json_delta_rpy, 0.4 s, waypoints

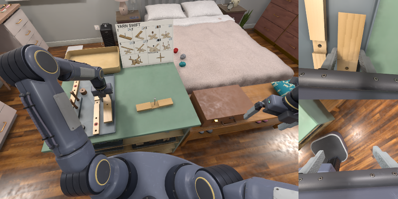R 287 -418 253, 0 0 -100, -30 -95 0, 110. L 484 318 38, 0 0 -100, 30 -95 0, 47. Base. Camera 45 6 693, 57 5 -82, 8 -100 0

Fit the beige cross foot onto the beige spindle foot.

{"right": {"position": {"x": -0.3, "y": -0.2, "z": 0.1}}, "left": {"position": {"x": 8.4, "y": -70.7, "z": 42.6}, "rotation": {"roll": 0.0, "pitch": 0.0, "yaw": 0.5}, "grip": 0.34}, "base": {"forward": -0.2, "left": 0.1, "turn_left": 0.0}}
